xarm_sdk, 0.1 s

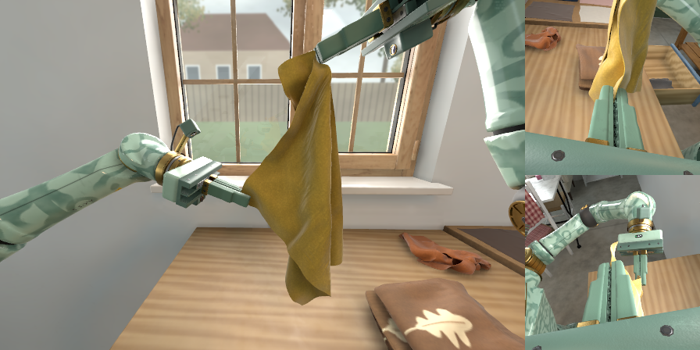R 538 -64 1275, -5 90 -44, 100 6 1, 1. L 571 52 1061, -14 -94 -32, -98 18 -9, 2. Base. Head 3 14. Camera 281 5 1178, 97 5 -25, 5 -100 0
right.set_servo_cartesian([538.2, -63.5, 1275.3, 178.2, -63.7, 95.1])
right.set_gripper_position(9)
left.set_servo_cartesian([570.8, 52.4, 1060.8, -163.4, -70.6, -116.3])
left.set_gripper_position(13)
base.move(0.0, 0.0, 0.0)
head.move(2.8, 14.4)

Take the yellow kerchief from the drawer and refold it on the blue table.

right.set_servo_cartesian([541.3, -68.5, 1267.7, 178.3, -64.1, 94.2])
right.set_gripper_position(0)
left.set_servo_cartesian([570.1, 70.8, 1072.5, -158.7, -65.3, -117.3])
left.set_gripper_position(0)
base.move(-0.1, 0.0, 0.0)
